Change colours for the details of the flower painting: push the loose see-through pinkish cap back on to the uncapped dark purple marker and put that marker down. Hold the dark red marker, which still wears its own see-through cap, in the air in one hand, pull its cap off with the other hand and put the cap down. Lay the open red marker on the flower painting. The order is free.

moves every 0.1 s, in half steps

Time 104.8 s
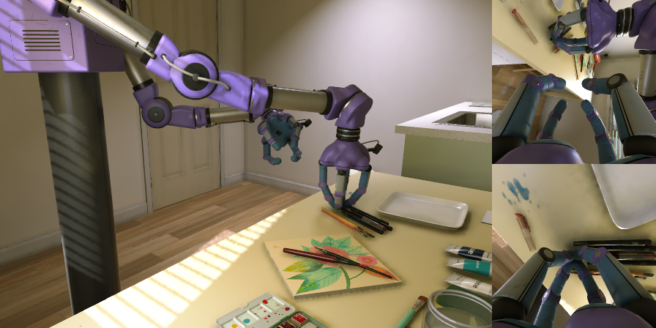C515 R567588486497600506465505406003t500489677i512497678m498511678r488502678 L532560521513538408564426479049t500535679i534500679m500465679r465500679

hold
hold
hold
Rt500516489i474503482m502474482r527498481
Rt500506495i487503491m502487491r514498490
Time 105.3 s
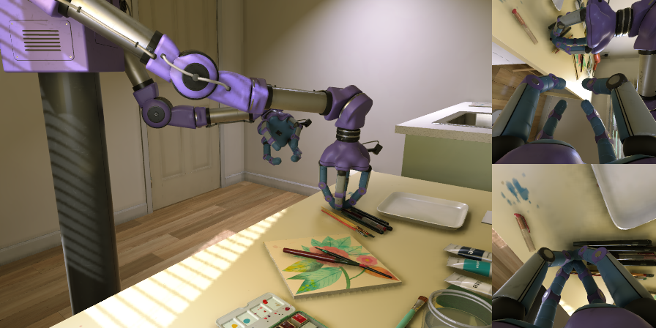C515 R567589486497600506465505406003t500489677i512497678m498511678r488502678 L532560521513538408564426479049t500535679i534500679m500465679r465500679

Rt500494500i503503499m502503499r498498498
Rt500490501i509503501m502509501r492499500
Rt500492502i509503502m502509502r492499501
Ri508502502m501508502
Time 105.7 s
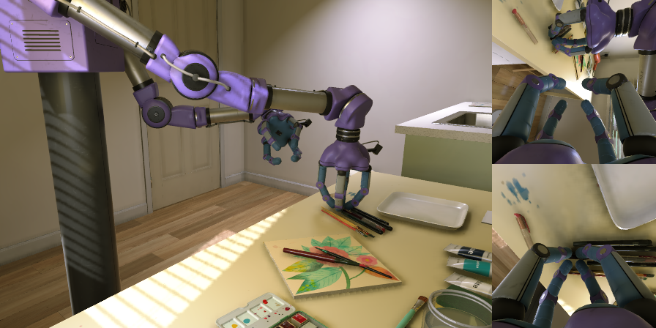C515 R567589486497600506465505406020t500480678i520500679m500519678r481500678 L532560521513538408564426479049t500535679i534500679m500465679r465500679

R500496500i503500501m500503501
R500486500
R500474500i499500500
R501460498
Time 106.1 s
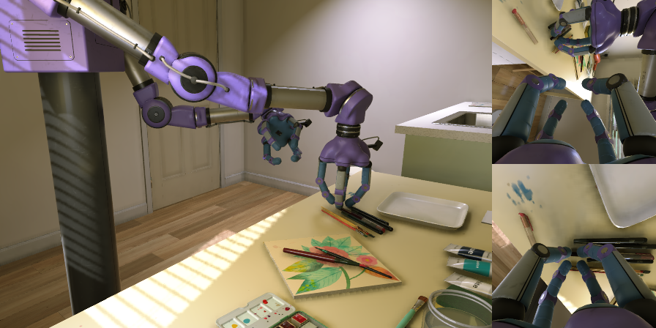C515 R567585486498600506465505406022t500479679i521500679m500521679r479500679 L532560521513538408564426479049t500535679i534500679m500465679r465500679

R501446487t500488500i511500500m500512500r488500500
R502436470t500486500i514500500m500513500r486500500
R504428451
R505422441 L500500500
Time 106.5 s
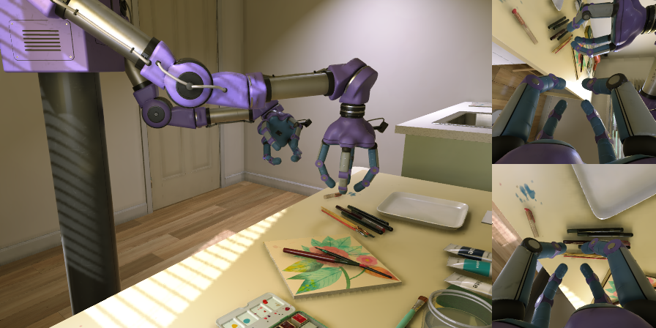C515 R568571479498600506465505406048t500466679i534500679m500533679r466500679 L532560521513538408564426479049t500535679i534500679m500465679r465500679

R503432444
R503450458m500501500
R503470473
hold
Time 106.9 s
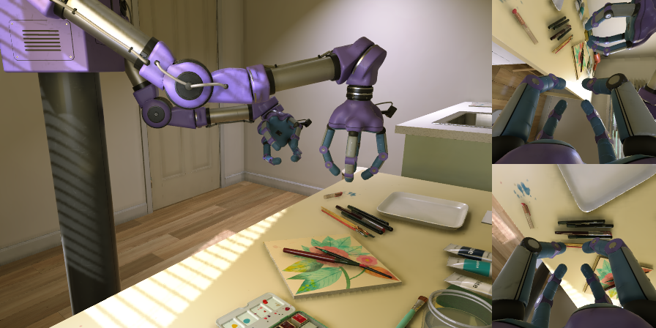C515 R568561471498600506465505406049t500465679i535500679m500534679r465500679 L532560521513538408564426479049t500535679i534500679m500465679r465500679

hold
R500500500
hold
hold
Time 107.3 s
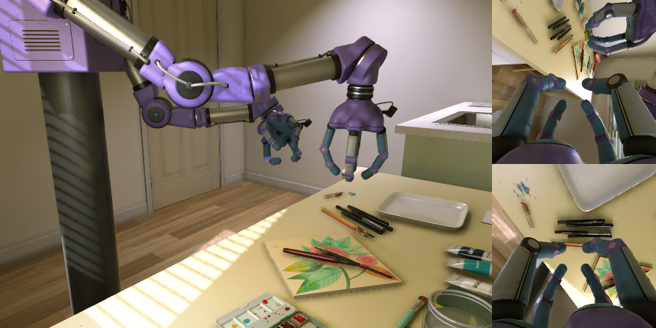C515 R568561471497600506465505406049t500465679i535500679m500534679r465500679 L532560521513538408564426479049t500535679i534500679m500465679r465500679

hold
hold
hold
hold
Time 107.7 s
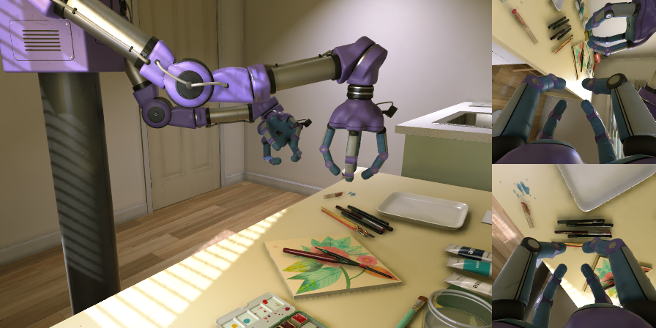C515 R568561471497600506465505406049t500465679i535500679m500534679r465500679 L532560521513538408564426479049t500535679i534500679m500465679r465500679

done
